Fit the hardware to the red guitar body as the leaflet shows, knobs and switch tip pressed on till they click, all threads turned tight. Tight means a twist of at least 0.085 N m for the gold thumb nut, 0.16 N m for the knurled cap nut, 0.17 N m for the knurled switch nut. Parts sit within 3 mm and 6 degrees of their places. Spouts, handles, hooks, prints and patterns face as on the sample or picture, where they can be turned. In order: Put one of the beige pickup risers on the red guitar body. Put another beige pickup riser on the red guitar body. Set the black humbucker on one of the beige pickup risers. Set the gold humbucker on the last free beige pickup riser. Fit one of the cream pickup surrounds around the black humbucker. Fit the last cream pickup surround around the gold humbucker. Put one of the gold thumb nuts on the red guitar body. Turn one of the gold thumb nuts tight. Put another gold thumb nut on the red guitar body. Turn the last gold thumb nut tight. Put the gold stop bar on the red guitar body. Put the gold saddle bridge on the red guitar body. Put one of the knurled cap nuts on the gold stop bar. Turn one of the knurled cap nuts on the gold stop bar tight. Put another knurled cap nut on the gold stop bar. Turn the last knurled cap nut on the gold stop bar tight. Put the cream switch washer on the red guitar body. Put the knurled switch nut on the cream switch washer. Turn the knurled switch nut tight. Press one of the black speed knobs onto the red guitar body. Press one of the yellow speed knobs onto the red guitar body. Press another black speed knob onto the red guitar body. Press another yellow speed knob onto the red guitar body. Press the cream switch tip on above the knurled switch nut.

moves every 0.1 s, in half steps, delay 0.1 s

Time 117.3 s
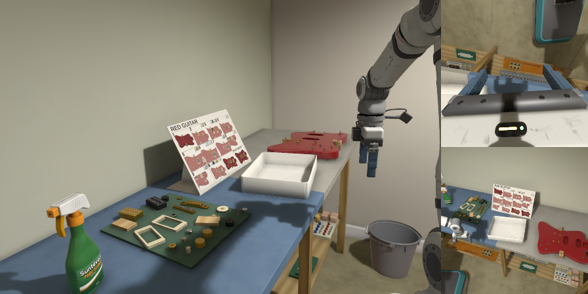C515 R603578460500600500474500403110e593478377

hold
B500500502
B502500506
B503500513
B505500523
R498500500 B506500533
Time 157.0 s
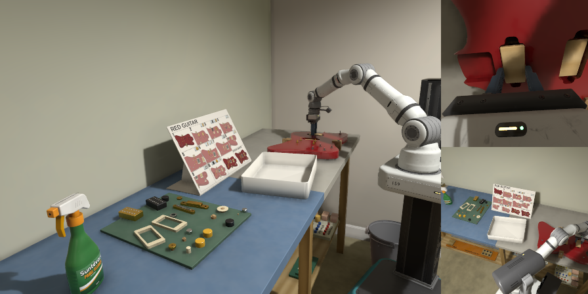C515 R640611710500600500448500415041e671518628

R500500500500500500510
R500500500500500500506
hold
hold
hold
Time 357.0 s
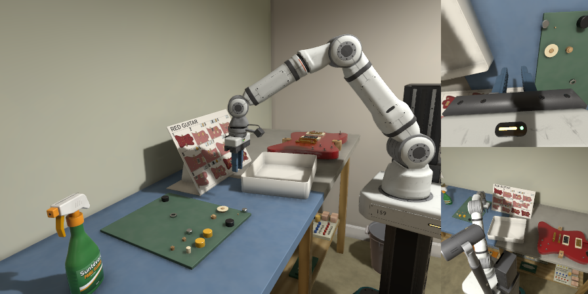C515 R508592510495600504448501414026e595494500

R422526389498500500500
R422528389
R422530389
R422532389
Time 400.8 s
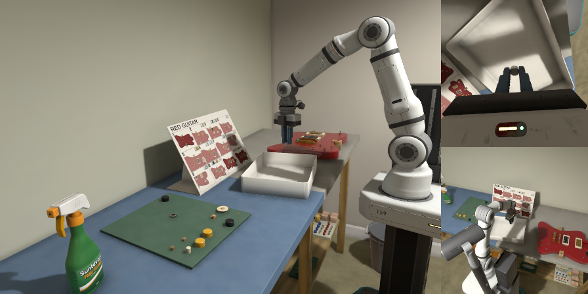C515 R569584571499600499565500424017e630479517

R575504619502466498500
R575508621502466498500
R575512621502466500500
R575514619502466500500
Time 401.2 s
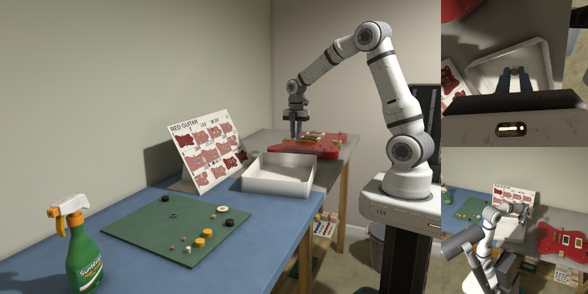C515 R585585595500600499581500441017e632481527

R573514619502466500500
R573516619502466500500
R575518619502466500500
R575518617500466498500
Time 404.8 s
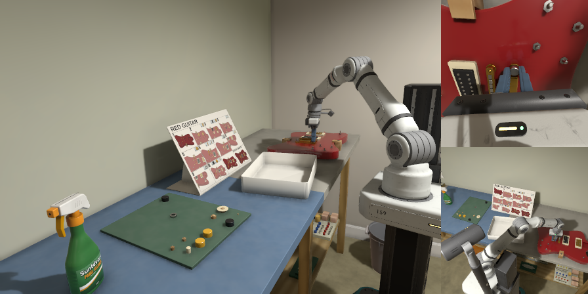C515 R624607655500600501450500413017e640510571

R500502498500620500500
R500502498500620502500
R500502498498620502500
R500502498498622500500
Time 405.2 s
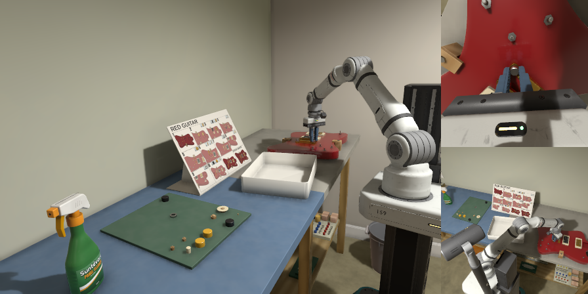C515 R624607655500600501402500479017e640510571

R500502498498622500500
R500502498500622500500
R500502498500620500500
R500502498500620500500
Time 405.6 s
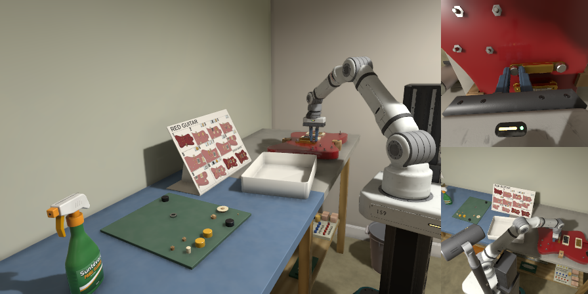C515 R624607655500600500419500559017e640510571

R500502498500620500500
R500502498500622500500
R500502498500622500500
R500502498500622500500
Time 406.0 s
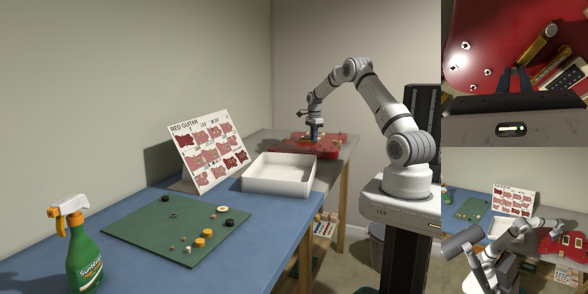C515 R624607655500600500490500599017e640510571

R500502498500620500500
R500502498500620500500
R500502498500622500500
R498502498500614500500
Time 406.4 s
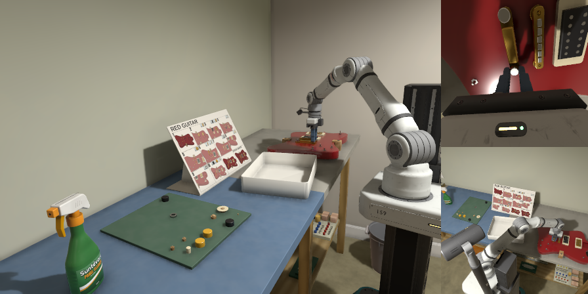C515 R624607655500600500567500574017e640510571

R500502498500574500500
R500502498500532500500
hold
hold
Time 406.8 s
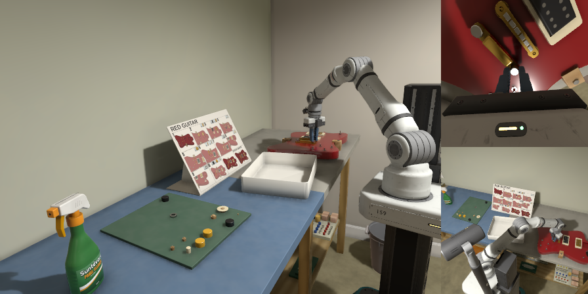C515 R624607655500600500592500539017e640510571

R500500500
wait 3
R500500500500500500510
R500500500500500500504
hold
hold
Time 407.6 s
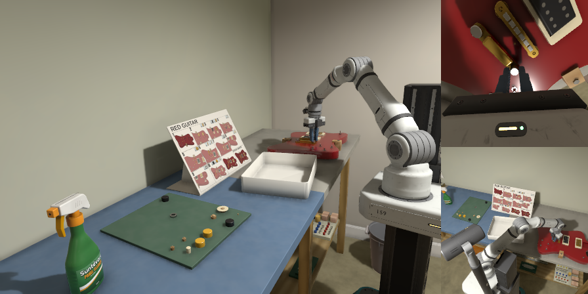C515 R624607655500600500592500539021e640510571

R500500500500496500500
R500498498500462500500
R500498498500418500500
R498498498500390500500
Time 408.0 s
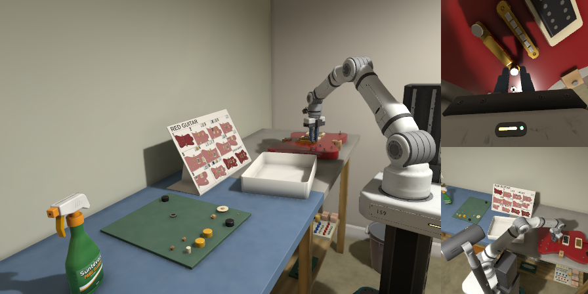C515 R624607655500600500588500547021e640510571

R498498500500382500500
R500500500500380500500
R500500500500380500500
R500500500500380500500
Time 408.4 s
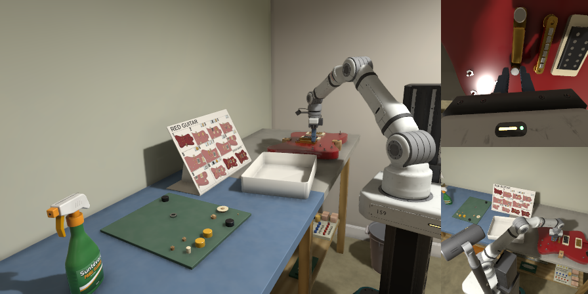C515 R624606655500600500528500596021e640510571

R500498500500380500500
R500500500500382500500
R500500500500382500500
R500500500500380500500
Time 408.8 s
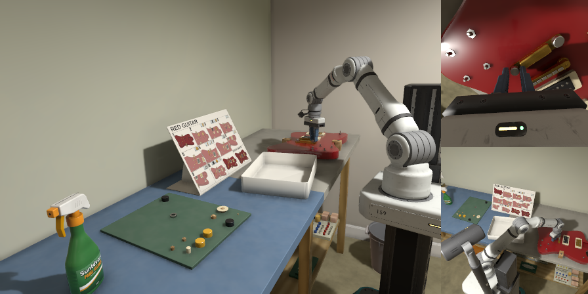C515 R624606655500600500447500585021e640510571

R500498500500380500500
R500498500500380500500
R500500500500380500500
R498500500500382500500
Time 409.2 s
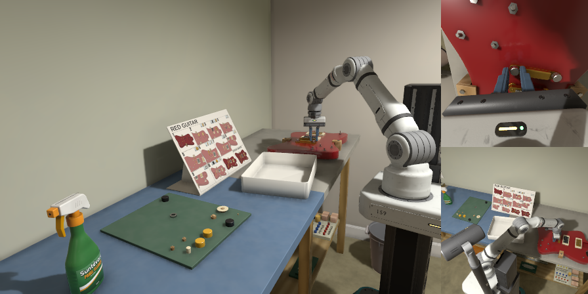C515 R624606655500600500401500517021e640509571

R500500498500382500500
R500500498500380500500
R500500500500380500500
R500500500500380500500
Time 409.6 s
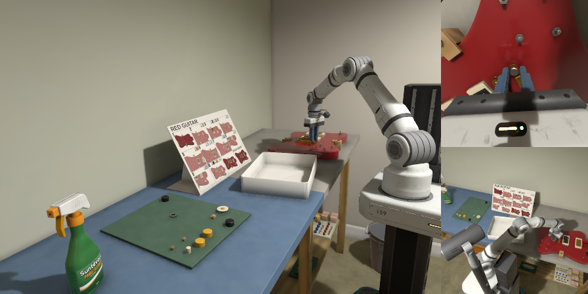C515 R624607655500600500421500438021e640509571

R500500500500382500500
R500498500500382500500
R500498500500380500500
R500500500502380500500
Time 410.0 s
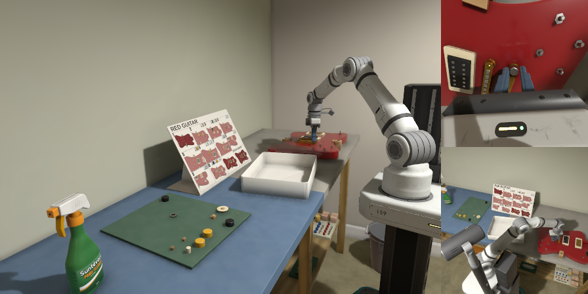C515 R624606655500600500493500400021e640510571

R500500498502380500500
R500500498500380500500
R498500500500380500500
R500500500500382500500
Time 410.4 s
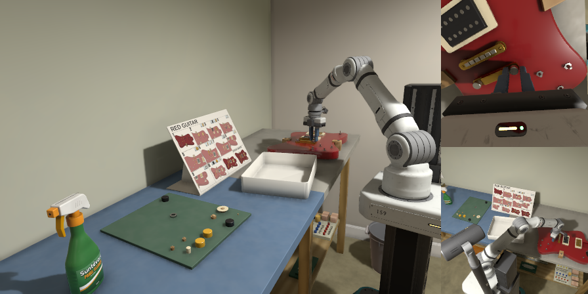C515 R624606655500600500570500429021e640509571

R500498500500384500500
R500498500500418500500
R500500500500462500492
hold
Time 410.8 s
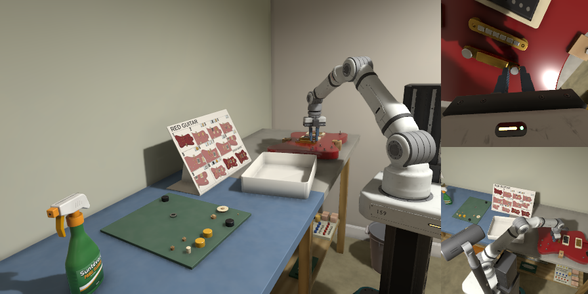C515 R624606655500600500600500496021e640510571

hold
hold
R500500500500504500500
R500500500500538500495
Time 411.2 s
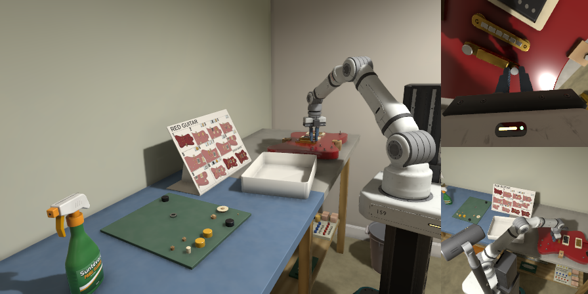C515 R624607655500600500600500500017e640510571

R500500500500584500500
R500500500500612500500
R500500500500618500500
R500500500500618500500
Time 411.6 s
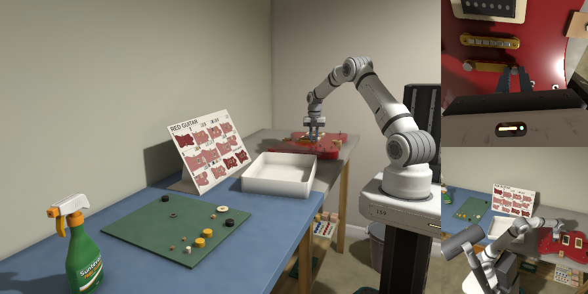C515 R624607655500600500588500453017e640510571

R500500500500620500500
R500500500500620500500
R502500498500620500500
R502500498500620500500
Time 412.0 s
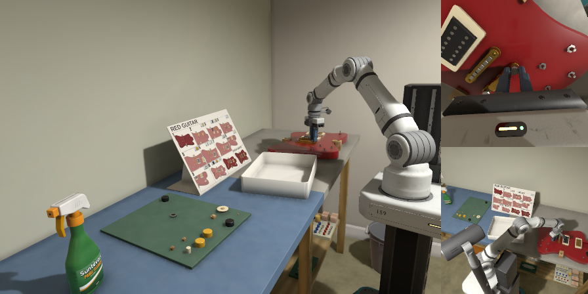C515 R623607655500600500525500403017e640510571

R502500498500620500500
R502500498500620500500
R502500498500620500500
R502500496500620500500
